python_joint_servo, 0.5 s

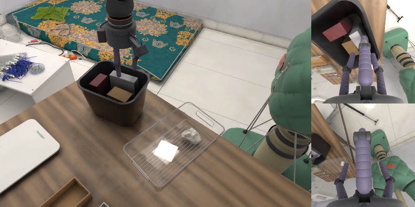R joints -23 35 14 77 -21 64 34, 563 11 300, 0 0 -100, 0 -100 0, 102. L joints 12 46 9 67 -24 56 4, 643 328 165, 0 0 -100, 5 -100 0, 52. Torso joints 170. Camera 331 789 600, 27 -62 -74, -90 -43 4
right.servo_j([-0.410, 0.615, 0.253, 1.336, -0.361, 1.108, 0.600])
right.gripper.move(0.102)
left.servo_j([0.214, 0.797, 0.154, 1.171, -0.420, 0.979, 0.068])
left.gripper.move(0.052)
torso.move(0.170)

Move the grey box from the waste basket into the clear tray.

left.servo_j([0.233, 0.844, 0.169, 1.151, -0.424, 0.941, 0.057])
